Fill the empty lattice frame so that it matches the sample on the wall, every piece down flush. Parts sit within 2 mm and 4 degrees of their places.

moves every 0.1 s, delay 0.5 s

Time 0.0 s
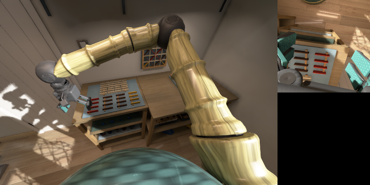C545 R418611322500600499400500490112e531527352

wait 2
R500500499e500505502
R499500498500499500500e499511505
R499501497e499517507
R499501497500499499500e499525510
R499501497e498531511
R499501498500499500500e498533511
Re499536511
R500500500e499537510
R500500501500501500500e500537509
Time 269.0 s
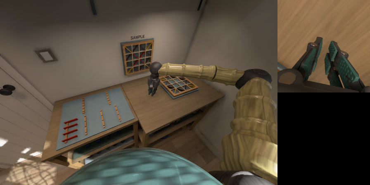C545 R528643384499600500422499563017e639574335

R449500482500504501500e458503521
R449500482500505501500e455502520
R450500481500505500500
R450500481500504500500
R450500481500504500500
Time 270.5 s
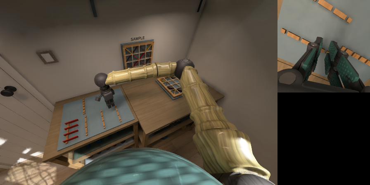C545 R445646355500600500441500581017e566575365

R450501481500504500500e449501490
R450501482501504500500e449502488
R450501482501505501500
R451503482500505501500
R452507482500504500500
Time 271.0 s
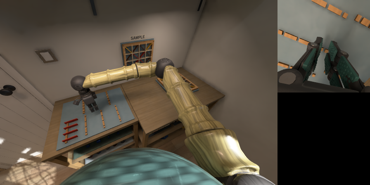C545 R417644345500600499448501585017e538574364

R456511484500503500500
R463516486501503501500
R479518492
R493516498500501501500
R500509501
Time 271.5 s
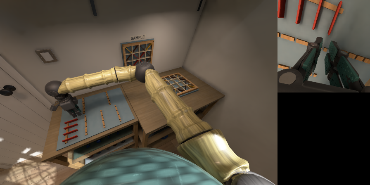C545 R389645335500600499455501590017e509576357

hold
hold
hold
hold
hold
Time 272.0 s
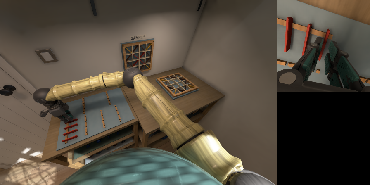C545 R376653331500600499459501591017e493580350

R501501500
R502501499
hold
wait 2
R499505500
R499510500
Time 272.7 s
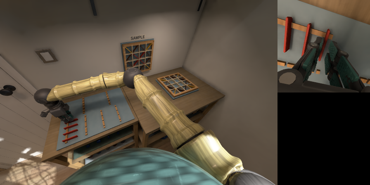C545 R377653331500600499459501591017e494581350

R499511500
R500509500
R500506500
R500503500
hold
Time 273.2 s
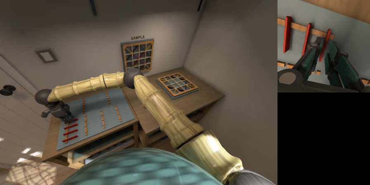C545 R377655331500600499459501591017e494581350

R500500499500500500483
hold
R500499500
hold
hold
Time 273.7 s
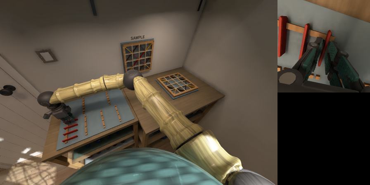C545 R377659331500600499459501591017e494583350

R500500500
hold
hold
R500496500
R500491500
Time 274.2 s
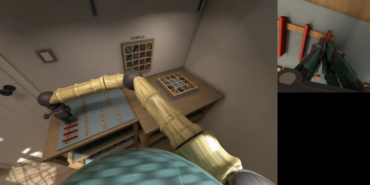C545 R376659331500600499459501591006e494583350

R501482500
R504474501
R516471508500502500500e518488509
R530473516500504500500
R540480522499504500500
R545488524499505500500
R547494525499505499500
R548497525499505499500
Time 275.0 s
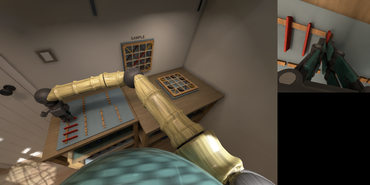C545 R377651331500600499459501591006e495579351

R548499525499505499500
R549500526500506499500e550501511
R548500526500506499500
R548501525499505499500
R548501525499505499500
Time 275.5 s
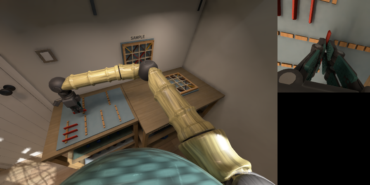C545 R398641342499600499466501594006e517574359

R547500525500505500500
R547500525500505500500e548499500
R548500525500505499500e548501498
R548500525499505499500e547501496
R547499525499505499500e545501495
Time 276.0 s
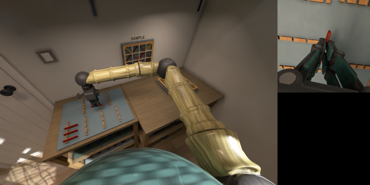C545 R424642355499600498476502597006e544574365

R547499525500505499500
R547500525500505499500
R547501524500505500500
R547499525500506500500e540501489
R547499525500506500500e539504488
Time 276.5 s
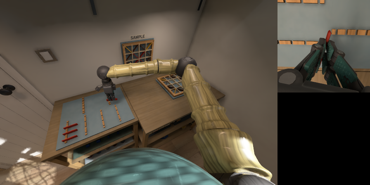C545 R451640369499600498486502599006e570572364

R547500525500505499500
R547500525500505499500
R547500525500505500500
R547499525500505500500e533503485
R548500525500505499500
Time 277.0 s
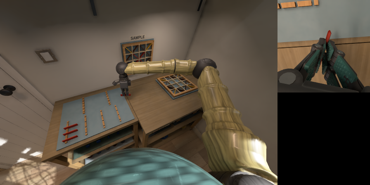C545 R477641382499600498496502600006e594573359

R547500524500505499500
R546499524500505500500
R547500525500505500500e525503485
R548500526500505499500e522503486
R547500525500505499500e521502486
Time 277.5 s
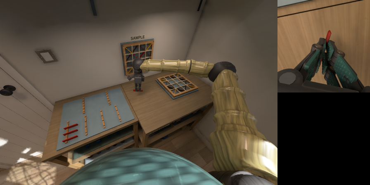C545 R503642396498600497505503600006e614574351

R547499524500506500500
R547499524500506500500
R547500525500505499500
R546500525500505499500
R547500525501505499500e512503490
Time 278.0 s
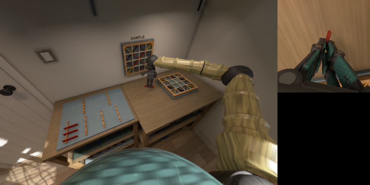C545 R529642409498600497515504599006e628574343

R547499524501505500500e511505491
R547500524500505500500
R547501525500505499500
R545504524500505499500
R541507522501505499500
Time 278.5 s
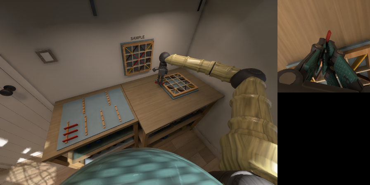C545 R555642423498600496525505597006e636575336

R536511519501504499500
R522514512
R507515504
R500510500
R499502500500500500500
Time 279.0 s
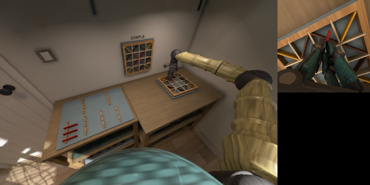C545 R582642436497600496534505594006e640575334

hold
hold
hold
hold
R498499499
